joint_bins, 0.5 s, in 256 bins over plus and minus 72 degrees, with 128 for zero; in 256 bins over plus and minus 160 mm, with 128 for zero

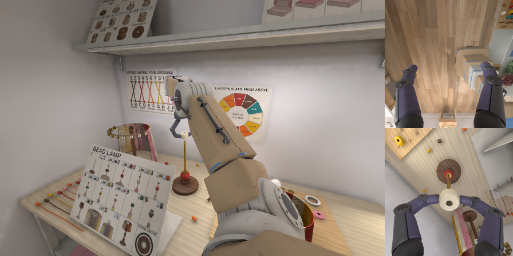R joints -43 142 -30 35 -53 88 29, 332 -685 277, 0 0 -100, 62 78 0, 32, tips 0 -24 129, 0 25 130. L joints 141 28 -136 76 -84 44 -147, 436 362 254, 0 0 -100, 0 -100 0, 126, tips 0 75 146, 0 -74 147. Torso joints 438. Base. Head -69 19. Camera 62 -89 550, 34 -88 -33, -93 -36 0

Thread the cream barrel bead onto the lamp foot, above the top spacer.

128 127 130 130 126 125 127 35 128 128 128 128 128 128 128 128 128 128 128 128 128 255 128 128 128 128 128 128 128 128 128 128 128 128
